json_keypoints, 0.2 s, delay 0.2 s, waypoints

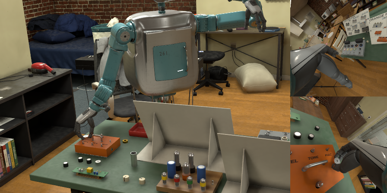R 275 -544 61, 0 0 -100, -16 -99 0, 20, tips 15 29 124, 24 64 125, 6 64 125. L 415 315 492, 0 0 -100, -100 0 0, 96, tips 15 12 123, 21 -106 124, 4 -106 125. Base. Camera 1996 -953 807, -88 37 -31, 41 91 -6
{"right": {"points": [275.2, -544.8, 180.8, 278.2, -524.9, 60.9, 271.8, -564.1, 60.8], "thumb": [15.4, 29.3, 124.3], "index": [23.8, 64.4, 125.4], "middle": [6.0, 63.7, 125.1]}, "left": {"points": [415.5, 315.3, 612.4, 357.4, 315.2, 492.5, 473.4, 315.1, 492.4], "thumb": [15.2, 12.0, 123.1], "index": [21.2, -105.7, 124.2], "middle": [4.1, -106.2, 125.3]}, "base": [0.0, 0.0, 0.000]}

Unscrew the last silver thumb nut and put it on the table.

{"right": {"points": [273.3, -545.0, 180.5, 266.8, -535.7, 60.5, 280.0, -553.8, 60.5], "thumb": [15.8, 36.7, 122.2], "index": [23.1, 58.8, 123.8], "middle": [6.0, 59.5, 123.6]}, "left": {"points": [415.1, 314.9, 612.6, 357.0, 314.9, 492.7, 473.0, 314.9, 492.6]}, "base": [-0.1, -0.3, -0.001]}
